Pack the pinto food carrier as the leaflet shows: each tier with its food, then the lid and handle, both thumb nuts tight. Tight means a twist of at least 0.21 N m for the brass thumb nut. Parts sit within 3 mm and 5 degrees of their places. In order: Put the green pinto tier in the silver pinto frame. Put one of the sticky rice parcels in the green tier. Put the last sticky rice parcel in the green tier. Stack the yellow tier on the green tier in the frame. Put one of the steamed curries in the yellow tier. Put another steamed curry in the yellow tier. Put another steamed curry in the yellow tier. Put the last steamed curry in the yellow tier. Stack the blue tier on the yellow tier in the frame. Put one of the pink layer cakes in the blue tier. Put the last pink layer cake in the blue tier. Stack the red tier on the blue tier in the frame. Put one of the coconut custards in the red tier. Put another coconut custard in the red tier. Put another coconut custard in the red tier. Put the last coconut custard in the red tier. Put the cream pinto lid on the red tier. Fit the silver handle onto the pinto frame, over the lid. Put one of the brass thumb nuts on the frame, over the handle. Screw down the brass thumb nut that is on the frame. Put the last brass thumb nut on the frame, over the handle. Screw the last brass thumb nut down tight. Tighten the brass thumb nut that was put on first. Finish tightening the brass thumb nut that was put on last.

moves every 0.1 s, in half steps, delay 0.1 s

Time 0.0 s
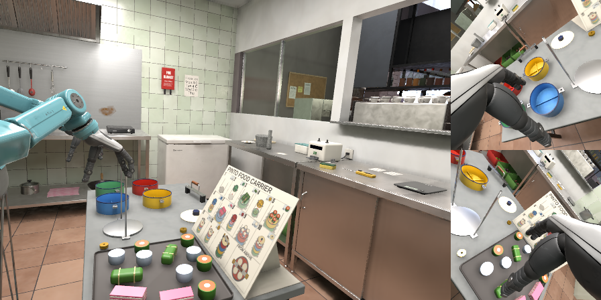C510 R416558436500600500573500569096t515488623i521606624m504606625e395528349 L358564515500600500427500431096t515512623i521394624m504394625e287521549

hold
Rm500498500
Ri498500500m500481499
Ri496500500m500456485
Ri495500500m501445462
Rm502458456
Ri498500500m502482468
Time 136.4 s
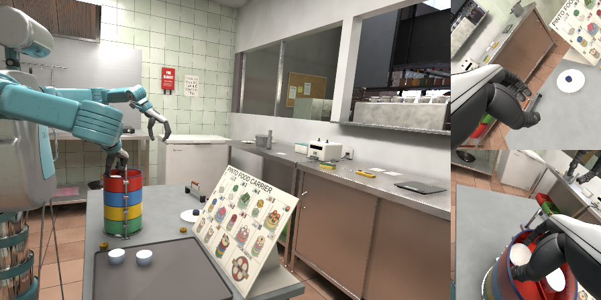C510 R396576498482598507533500594034t515513625i515579626m506545564e425518405 L422544555500600500401500483034t515478624i521429625m504429625e336501591

R500446500t500501500m500500506
R501418498m500500506
R506404492500502500500i500501500m500499505
R518404476500510500500
R534420457500518500500t500499500i500501500e485450446
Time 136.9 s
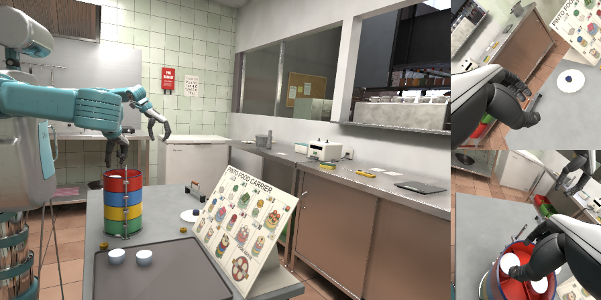C510 R397557497482598507534499594033t515514624i515580626m506543573e425506401 L422544555500600500401500483034t515478624i521429625m504429625e336501591

R547458437501526502500e474472422
R558498426501532502500i500501500e465496410
R562530423501534502500
R558550426501536502500t500499500i500501500
R553562429501536502500
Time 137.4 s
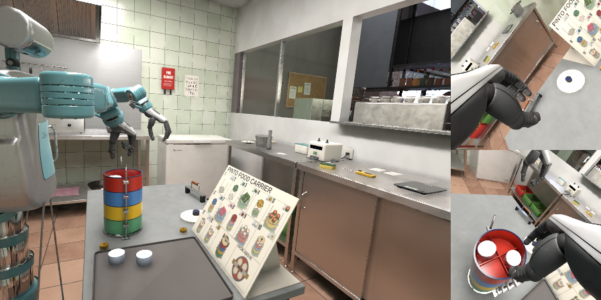C510 R409552481483598512555499583034t515513624i515581626m506543574e418504383 L422544555500600500401500483034t515478624i521429625m504429625e336501591

R552568432501534502500i500501500
R550572434500532500500
R549574437500532500500t500499500i500501500
R548574439500534500500
R546576440501534502500t500499500i500501500
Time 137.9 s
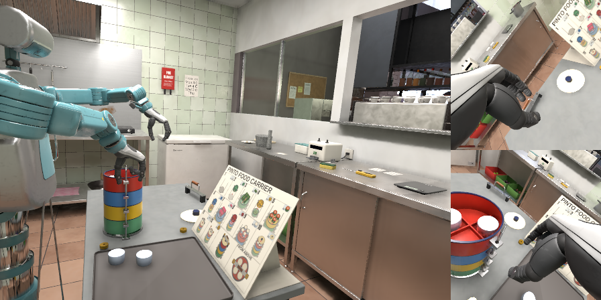C510 R423570464486597518578499562035t515512625i515582626m506543574e407511367 L422544555500600500401500483034t515478624i521429625m504429625e336501591

R546576440501532502500t500499500
R548576439500532500500t500499500i500501500
R548576439500532500500
R544578442502532499500
R536584451502528499500
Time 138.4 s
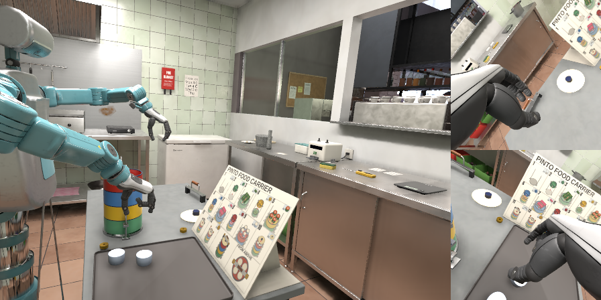C510 R436590448491597522593500536037t515511625i515583626m506543574e402515362 L422544555500600500401500483034t515478624i521429625m504429625e336501591

R527590463500520500500t500499500e513526517
R517578479500512500500
R508558492
R499532498
hold
